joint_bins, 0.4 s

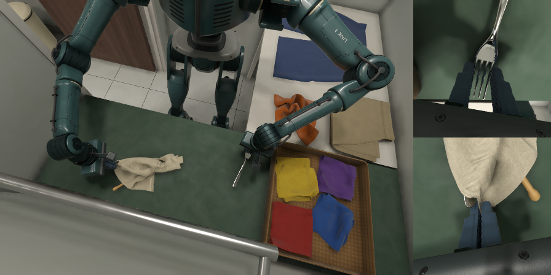R joints 50 33 -48 70 64 -89 -85, 541 -246 831, -1 18 -98, 95 30 4, 2. L joints 73 55 -102 106 78 -72 37, 381 258 813, -11 1 -99, -28 -96 2, 24. Torso joints 421. Base. Camera 638 89 1530, -36 -2 -93, -17 99 5

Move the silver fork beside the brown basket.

119 135 130 145 126 128 146 0 124 131 129 112 134 128 136 46 128 128 128 128
